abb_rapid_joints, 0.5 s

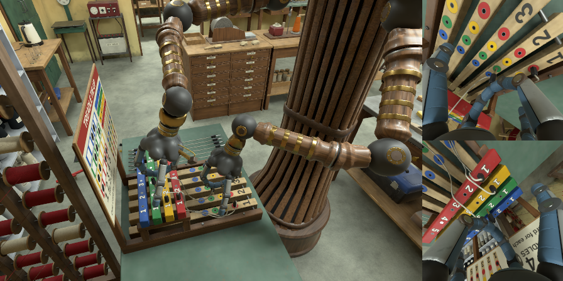R joints 19 87 -107 77 67 -72 92, 857 -80 250, 34 -16 -93, 83 -41 38, 0, tips 0 -6 166, 116 0 177, -1 8 166, -129 0 171. L joints 39 47 -94 103 34 -79 37, 671 11 126, 33 -17 -93, -83 41 -37, 0, tips 0 7 165, 116 0 177, 1 -8 165, -115 0 177. Torso joints 502. Base. Camera 1078 470 853, -51 -58 -63, -75 66 -1
T_ROB_R: MoveAbsJ [19.1,86.5,-107.2,77.4,66.6,-71.6,92.4], vmax, fine, tool0;
T_ROB_R: g_MoveTo 0.0;
T_ROB_R: Set_thumb [0.0,-6.4,165.5];
T_ROB_R: Set_index [115.8,0.0,176.6];
T_ROB_R: Set_middle [-1.0,7.6,165.9];
T_ROB_R: Set_ring [-129.3,-0.1,170.9];
T_ROB_L: MoveAbsJ [39.0,47.0,-93.6,103.4,34.2,-78.9,37.3], vmax, fine, tool0;
T_ROB_L: g_MoveTo 0.0;
T_ROB_L: Set_thumb [0.0,6.6,165.0];
T_ROB_L: Set_index [115.9,0.0,177.2];
T_ROB_L: Set_middle [0.7,-7.8,164.5];
T_ROB_L: Set_ring [-115.2,0.0,176.9];
Set_torso [501.5];
Set_base [0.0,0.0,0.0];

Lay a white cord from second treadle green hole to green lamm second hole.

T_ROB_R: MoveAbsJ [19.3,86.5,-107.2,77.5,66.5,-71.5,92.4], vmax, fine, tool0;
T_ROB_R: Set_thumb [0.0,9.4,150.7];
T_ROB_R: Set_index [116.1,0.0,176.3];
T_ROB_R: Set_middle [-0.4,-15.9,146.0];
T_ROB_R: Set_ring [-129.9,-0.1,170.4];
T_ROB_L: MoveAbsJ [38.9,47.0,-93.6,103.5,34.1,-79.0,37.5], vmax, fine, tool0;
T_ROB_L: Set_thumb [0.0,-8.9,150.8];
T_ROB_L: Set_index [115.5,0.0,177.4];
T_ROB_L: Set_middle [0.0,14.1,145.6];
T_ROB_L: Set_ring [-115.8,0.0,177.1];
Set_base [-0.1,0.0,0.0];
